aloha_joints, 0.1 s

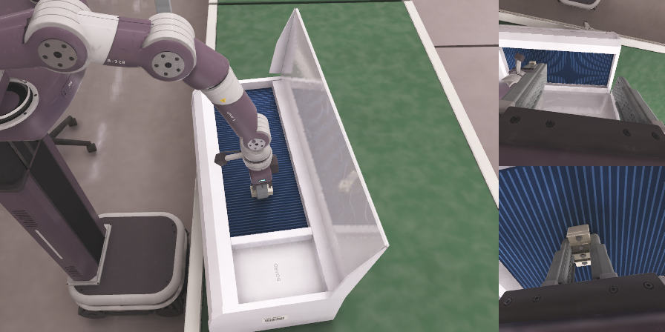R joints -6 82 10 63 1 21 -3, 538 -141 158, 8 1 -100, -14 99 0, 25. L joints -23 9 0 125 0 46 23, 343 72 549, 0 0 -100, 0 100 0, 94. Torso joints 955. Camera 504 -725 1027, 0 60 -80, 100 -2 -1
[-0.394, 0.165, -0.005, 2.180, -0.002, 0.802, 0.394, 1.00, -0.099, 1.422, 0.180, 1.100, 0.010, 0.359, -0.046, 0.27, 0.955]

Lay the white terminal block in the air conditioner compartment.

[-0.394, 0.165, -0.005, 2.181, -0.002, 0.801, 0.395, 1.00, -0.099, 1.413, 0.182, 1.108, 0.011, 0.359, -0.047, 0.00, 0.955]
